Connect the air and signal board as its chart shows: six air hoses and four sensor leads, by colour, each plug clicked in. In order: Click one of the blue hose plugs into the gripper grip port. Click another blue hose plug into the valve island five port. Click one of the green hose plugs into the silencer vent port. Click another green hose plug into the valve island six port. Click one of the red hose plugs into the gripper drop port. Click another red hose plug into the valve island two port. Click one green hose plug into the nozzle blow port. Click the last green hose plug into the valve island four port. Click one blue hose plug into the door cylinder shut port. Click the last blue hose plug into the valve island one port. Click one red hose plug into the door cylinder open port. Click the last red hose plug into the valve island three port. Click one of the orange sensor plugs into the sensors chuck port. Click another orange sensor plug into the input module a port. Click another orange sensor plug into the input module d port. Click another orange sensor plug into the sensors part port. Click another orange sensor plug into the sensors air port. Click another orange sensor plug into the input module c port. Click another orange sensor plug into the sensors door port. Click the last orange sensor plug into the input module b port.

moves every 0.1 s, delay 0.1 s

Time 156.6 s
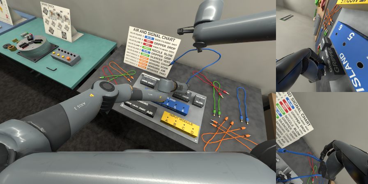C557 R578590372531594487538500593000t517536608i524553610m506545564r486543556e603512284 L570661360522580555403510523000t514456619i525434627m506448621r484419621e467585303 E500557

hold
hold
hold
L501500499t504517505i500501498m500486504r501516501
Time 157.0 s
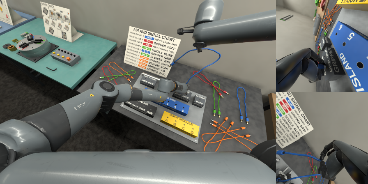C557 R578590372531594487538500593000t517536608i524553610m506545564r486543556e603512284 L570661360522580555403510523000t514456619i525434627m506448621r484419621e467585303 E500557

L500500502t504523506i500496498m500481504r502517500
L499500502t505526505i500497496r502519499
Lt501512502i500499497m500492501r500505499
L499498499t499500499i500501499m500500499r500498500
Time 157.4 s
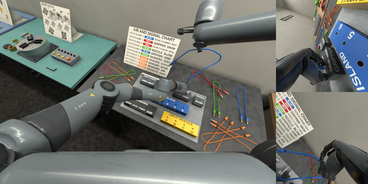C557 R578590373531594487538500593000t517536608i524553610m506545564r486543556e603512285 L570661361522580555403510524030t518478625i525432624m506431625r486437621e467585303 E500557

L500497498499500501500t498494499i500501501
L500494496499500502500t499495499m500502500r500496500
L501490494499499502500
L501488493499499503500r500499500
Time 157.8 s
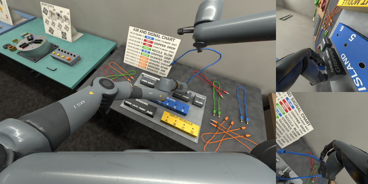C557 R578590372531594487538500593000t517536608i524553610m506545564r486543556e603512284 L570660360521581555403509524025t517475624i525432625m506432625r486433621e467583305 E500557

L500487492499500503500
L499489493499499503500
L500492494499499502500
hold
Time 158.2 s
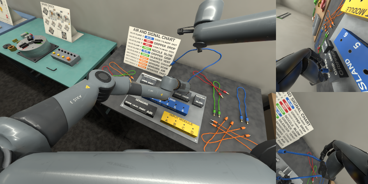C557 R578590372531594487538500593000t517536608i524553610m506545564r486543556e603512284 L570655357516583554403505522025t517474623i525433625m506433625r486432621e465578308 E500557

hold
hold
hold
hold
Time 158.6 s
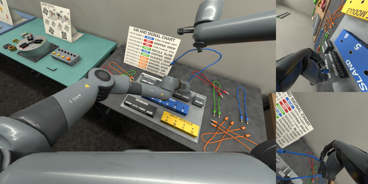C557 R578590372531594487538500593000t517536608i524553610m506545564r486543556e603512284 L570654356516583553403505522025t517474623i525433625m506433625r486432621e465577309 E500557

hold
hold
hold
hold
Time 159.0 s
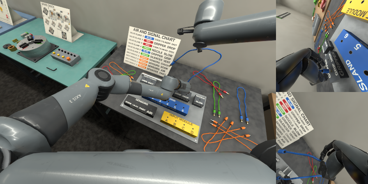C557 R578590372531594487538500593000t517536608i524553610m506545564r486543556e603512284 L570654356516583553403505522025t517474623i525433625m506433625r486432621e465577309 E500557

hold
hold
hold
hold
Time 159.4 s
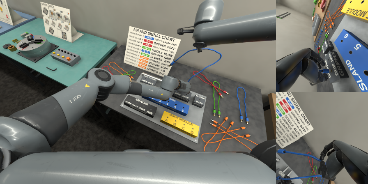C557 R578590372531594487538500593000t517536608i524553610m506545564r486543556e603512284 L570654356516583553403505522025t517474623i525433625m506433625r486432621e465577309 E500557

hold
L502505503
L503509505
L503509505500501500500
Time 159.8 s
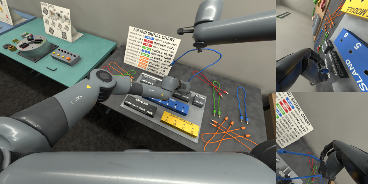C557 R578590372531594487538500593000t517536608i524553610m506545564r486543556e603512284 L571656357516583553403505522025t517474623i525433625m506433625r486432621e466577308 E500557

L503506504
L502503502
hold
L499500500
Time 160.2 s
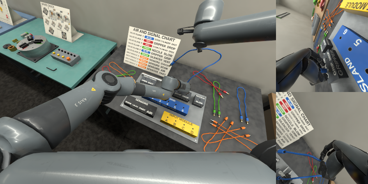C557 R578590372531594487538500593000t517536608i524553610m506545564r486543556e603512284 L572658359517583553403505523025t517474623i525433625m506433625r486432621e470577306 E500557

hold
Lt500498500i500502500m500503500r500503500
Lt500495500i500505500m500506500r500505500
hold
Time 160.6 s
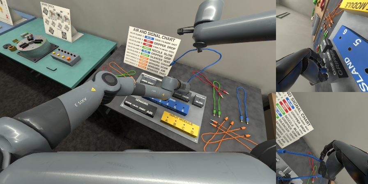C557 R578590372531594487538500593000t517536608i524553610m506545564r486543556e603512284 L572658359517583553403505523023t517473623i525433625m506434625r486434621e470578306 E500557

Lt500496500i500505500m500506500r500505500
Lt500496500i500505500m500506500r500505500
Lt500496500i500505500m500503500r500505500
Lt500496500i500505500m500500499r500505500
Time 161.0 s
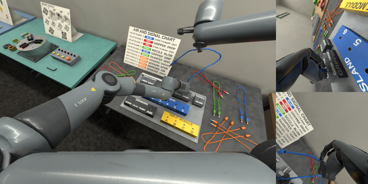C557 R578590372531594487538500593000t517536608i524553610m506545564r486543556e603512284 L572658359517583553403505523011t517468624i525440625m506441625r486440621e470578306 E500557

Lt500501500i500505500r500505500
Lr500505500
Lt501486495i499507497m500506498r500504500
Lt503473490i499512494m500509497
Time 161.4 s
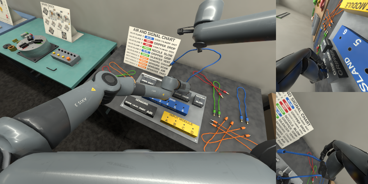C557 R578590372531594487538500593000t517536608i524553610m506545564r486543556e603512284 L572658359517583553403505523011t517469624i524444625m506440624r487446621e470578306 E500557

hold
Lt504474489i499513494m500510496r500501500
Lt504475490
Lm500511495
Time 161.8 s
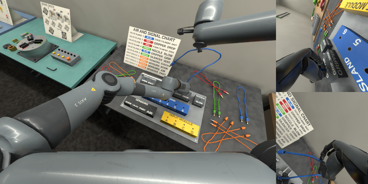C557 R578590372531594487538500593000t517536608i524553610m506545564r486543556e603512284 L572658359517583553403505523005t516464623i524444624m506440625r487448621e470578306 E500557

hold
hold
hold
hold
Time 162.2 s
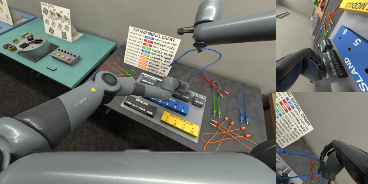C557 R578590372531594487538500593000t517536608i524553610m506545564r486543556e603512284 L572658359517583553403505523005t516464623i524445624m506440625r487448621e470578306 E500557

hold
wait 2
Lt504480493i499511495m500514492r499493500
Lt504477492
Lr499493500
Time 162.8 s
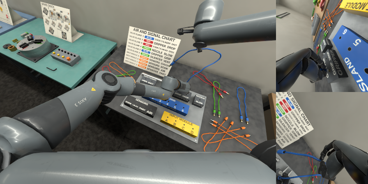C557 R578590372531594487538500593000t517536608i524553610m506545564r486543556e603512284 L572658359517583553403505523005t517465623i524445624m506441625r487445621e470578306 E500557

Lm500513493r499492499
Lr499491500
Lt504476490r499491500
Lr499489501
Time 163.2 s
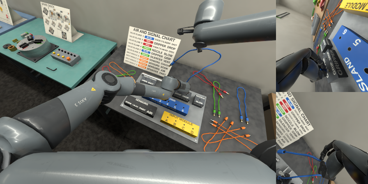C557 R578590372531594487538500593000t517536608i524553610m506545564r486543556e603512284 L572658359516583553403505523005t517465624i524445623m506441624r486435621e470577307 E500557

hold
hold
L500502498504501495500
L498503497506502492500
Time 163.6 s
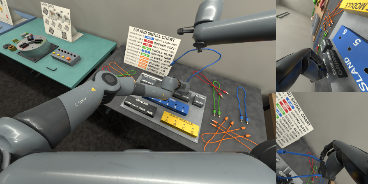C557 R578590372531594487538500593000t517536608i524553610m506545564r486543556e603512284 L572658359517582554403505523005t517465623i524445623m506441624r485426621e470577307 E500557

L498504499502501497500
L502505501498499503500
L503506500501498504500
L502506498507498502500
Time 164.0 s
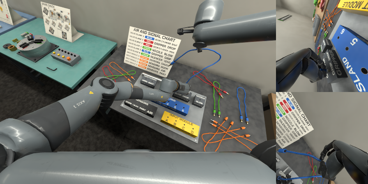C557 R578589373532594488538500593000t517536608i524553610m506545564r486543556e604512285 L572659358519581556403507524005t516465623i524446623m506441624r485426621e468583305 E500557

L499507497508500497500
L496508498506502492500
L494508501500503490500
L495508503494504492500
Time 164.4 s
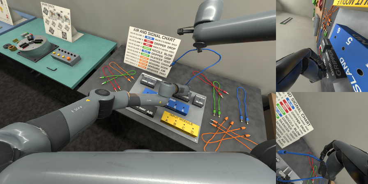C557 R578590373531594488538500593000t517536608i524553610m506545564r486543556e604512285 L571660357525574563404511525005t515465623i524446623m506440624r485426621e464593300 E500557

L498509505491503497500
L500509506490501503500
L501510505493498508500
L503511503498496511500
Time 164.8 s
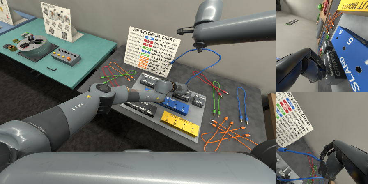C557 R578589373532594488538499593000t517536608i524553610m506545564r486543556e604512285 L571660359528580554405516527004t514464623i524446623m506439624r485426621e465588303 E500557

L503512501504496509500
L501509499507497505500
L498510499504500499500r499493500
L496510501499502494500
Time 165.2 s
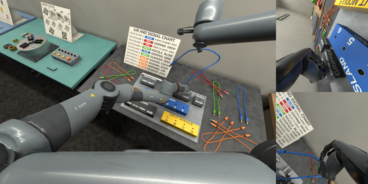C557 R578589373532594488538500593000t517536608i524553610m506545564r486543556e603512285 L572661359518578560403505523005t515465623i524446623m506441624r485425621e468585304 E500557

L496510502498502495500
L498508502
L499502501
L500497501
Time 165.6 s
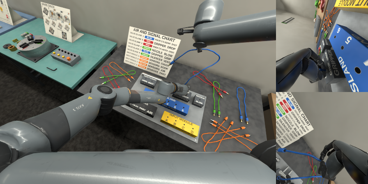C557 R578589373531594488538500593000t517536608i524553610m506545564r486543556e603512285 L571661358525577558404511525005t515465623i524446623m506440624r484419621e466589302 E500557

L501497501
hold
hold
hold
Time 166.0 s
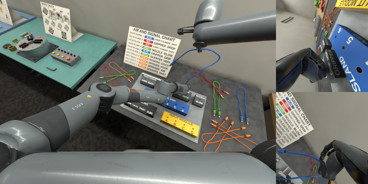C557 R578590372531594487538500593000t517536608i524553610m506545564r486543556e603512284 L571660358524578558404511525005t516465623i524446623m506440624r484419621e464588302 E500557

hold
hold
hold
hold
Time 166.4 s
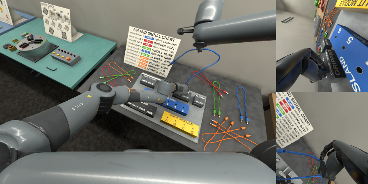C557 R578590372531594487538500593000t517536608i524553610m506545564r486543556e603512284 L571660358524578558404511525005t516465623i524446623m506440624r484419621e464588302 E500557

hold
hold
hold
hold
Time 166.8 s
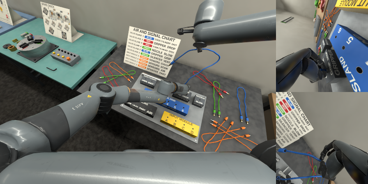C557 R578590372531594487538500593000t517536608i524553610m506545564r486543556e603512284 L571660358524578558404511525005t516465623i524446623m506440624r484419621e464588302 E500557

hold
hold
hold
hold
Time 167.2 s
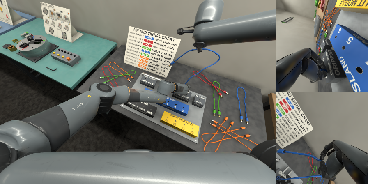C557 R578590372531594487538500593000t517536608i524553610m506545564r486543556e603512284 L571660358524578558404511525005t516465623i524446623m506440624r484419621e464588302 E500557

hold
hold
hold
hold
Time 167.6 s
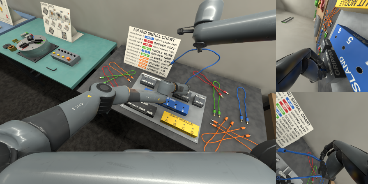C557 R578590372531594487538500593000t517536608i524553610m506545564r486543556e603512284 L571660358524578558404511525005t516465623i524446623m506440624r484419621e465588302 E500557

hold
hold
hold
hold
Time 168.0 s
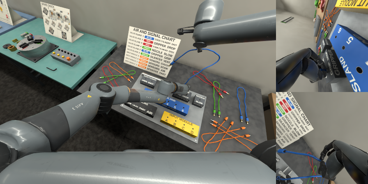C557 R578590372531594487538500593000t517536608i524553610m506545564r486543556e603512284 L571660358524578558404511525005t516465623i524446623m506440624r484419621e465588302 E500557

hold
hold
hold
hold
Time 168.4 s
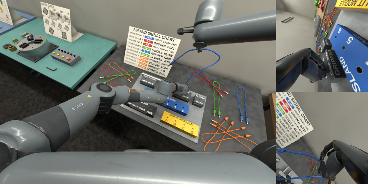C557 R578590372531594487538500593000t517536608i524553610m506545564r486543556e603512284 L571660358524578558404511525005t516465623i524446623m506440624r484419621e464588302 E500557

hold
hold
Lt503483494i499507497m500510495
L500498501t501495499i500502499m500503499
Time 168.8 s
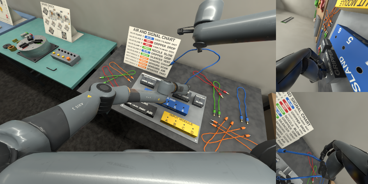C557 R578590372531594487538500593000t517536608i524553610m506545564r486543556e603512284 L571660358524578558404511525005t516465623i524446623m506440624r484419621e464588302 E500557

Lt500501500i500499500m500499500
L499498500t500501500i500498500m500499500r500498500
L498496497t500501499i500498500m500498499r500497500
L497493494t500502499i500497500m500498499r500496500e488503502
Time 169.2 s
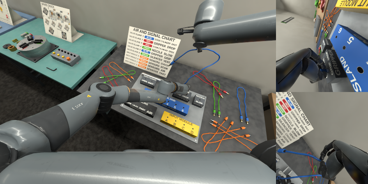C557 R578590372531594487538500593000t517536608i524553610m506545564r486543556e603512284 L571660358524578558404511525009t516467623i524444623m506438625r484418621e464588303 E500557

L495490488t500506500i501492501m500494499r499494500e482503503
L493486483t500512500i501485501m500489500r499489500
L491481480t501513501i501484502m500488501r499489500
L491480478i501488501r499494500
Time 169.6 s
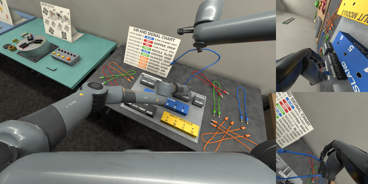C557 R578590372531594487538500593000t517536608i524553610m506545564r486543556e603512284 L568654352524578558404511525026t516474623i525434624m506430624r483409622e457588304 E500557

Re506511500 L494487485m500496500r500500499
Re511521501 L498495495t500502500r500503500
R501500500500500499500e512524501 Li500499500r500504500
Re511525501 Lt500501500r500504500
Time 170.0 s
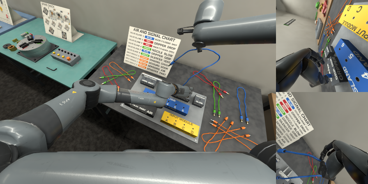C557 R578590373532594487538500593000t517536608i524553610m506545564r486543556e606517285 L566650347524578558404511525040t517481624i526425625m506424625r483407621e450588307 E500557

Re510524500 Lr500505500
Re508522500 Lr500505500
Re507524501 Lr500505500
Re507524500 Lr500504500
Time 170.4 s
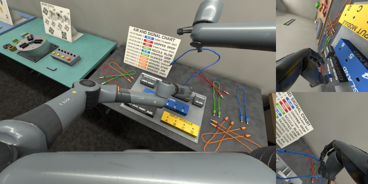C557 R578589373532594488537499593000t517536608i524553610m506545564r486543556e610527285 L566650347524578558404511525041t517482624i526425625m506424625r484413621e450587306 E500557

Re505524501 Lr500504500
Re504524501 Lr500504500
Re504528501 Lr500505500
R500500500e503529501 Lr500505500
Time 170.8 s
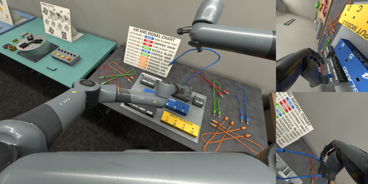C557 R577589373532594488537499593000t517536608i524553610m506545564r486543556e612537285 L566650347524578558404511525041t517482624i526425625m506424625r484418621e450587306 E500557

Re501528502 Lr500505500
Re498530502 Lr500504500
Re497532502
Re495534502
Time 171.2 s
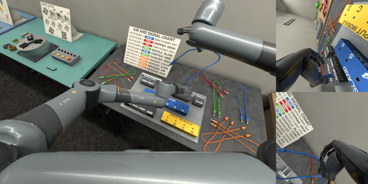C557 R578590373532594488537500593000t517536608i524553610m506545564r486543556e612551286 L566650347524578558404511525041t517482624i526425625m506424625r485423621e450587307 E500557

Re492535503
Re489536503
Re486536503
R500501498500498499500e492524499 L496494494
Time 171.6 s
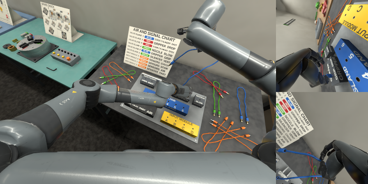C557 R578590373532594488537499593000t517536608i524553610m506545564r486543556e609566287 L566650347524578558404511525041t517482624i526425625m506424625r485424621e450587307 E500557

R499502495500494498500e503507493 L489482483500499500500
R497501493501491497500 L480474477500498500500
R496501493502490497500 L472471479501498501500
R496502492502488496500 L466471484501497502500
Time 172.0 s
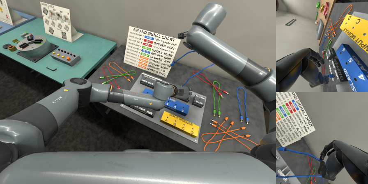C557 R577590371535593492528498596000t517536608i524553610m506545564r486543556e608572285 L560642340523578558403511524041t517482624i526425625m506424624r485424621e443586308 E500557

R497504490502484495500 L462471489501496502500
R497504488503481495500 L460471491501496502500
R496504487504480495500e515500473 L459470491502496503500
R497504487504481495500 L463474491502496503500
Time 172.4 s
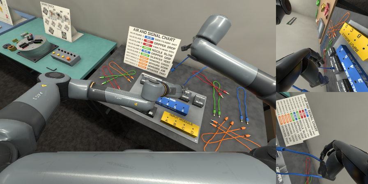C557 R576592367543590506502492600000t517536608i524553610m506545564r486543556e614571276 L543629335518577561402508519041t517482624i526425625m506424624r485424621e426579309 E500557

R497504487504481496500 L472481493501496502500
R497505487504480496500 L483488496
R498506487505480496500 L493495499
R499505488505481497500
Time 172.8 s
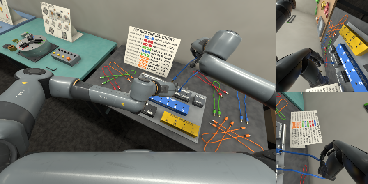C557 R575594362544586525472487595000t517536608i524553610m506545564r486543556e621568263 L533621333514576563401506515041t517482624i526425625m506424624r485424621e415574308 E500557

R498505488505481498500 L500500500
R498504487505480498500
R498504487506480498500e506474468
R497504487506480498500e504477469
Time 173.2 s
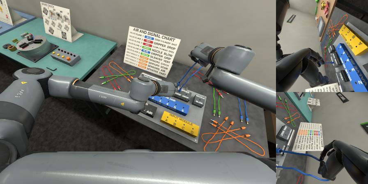C557 R573595357537582544445481581000t517536608i524553610m506545564r486543556e625560248 L532621333513577563401505515041t517482624i526425625m506424624r485424621e414573308 E500557

R497505487506480499500e501489473
R498506488506481499500e500496474
R500505488506481499500
R499505488506480500500
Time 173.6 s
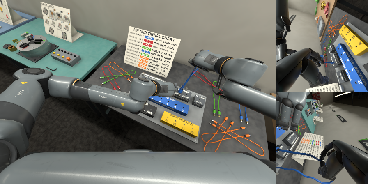C557 R572597352523576561423476559000t517536608i524553610m506545564r486543556e626554236 L532621333513577563401505515041t517482624i526425625m506424624r485424621e414573308 E500557

R499505488506480501500
R499505489506481501500
R499505489506481501500
R499505489505480502500
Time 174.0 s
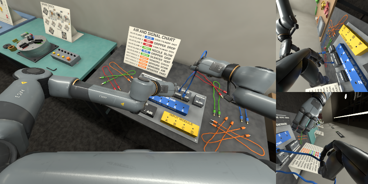C557 R570599347503569572410471532000t517536608i524553610m506545564r486543556e625547229 L532621333513577563401505515041t517482624i526425625m506424624r485424621e415573308 E500557

R499505490505480503500
R499505491505480503500
R500506491505480503500
R500506491504481503500
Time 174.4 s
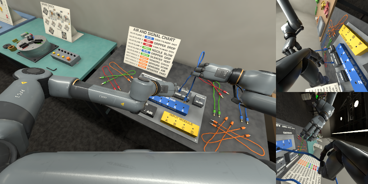C557 R569601343478563575406466501000t517536608i524553610m506545564r486543556e625539232 L532621333513577563401505515041t517482624i526425625m506424624r485424621e414573308 E500557

R499505492504483503500
R499504494503486503500
R500502496502488502500
R500502497502491502500
